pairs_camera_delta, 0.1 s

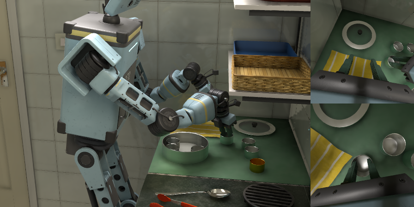R 322 143 1861, 27 81 52, 63 26 -73, 30. L 303 5 1983, 64 75 17, -16 35 -93, 50. Base. Camera 811, 0 -94 -34

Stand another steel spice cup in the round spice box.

R: position x=-13 y=-17 z=-19 rotation rx=+0.3 ry=-4.3 rz=-1.5 grip=+7 | L: position x=+0 y=+0 z=-1 | base forward=+0 left=+0 turn_left=+0.0
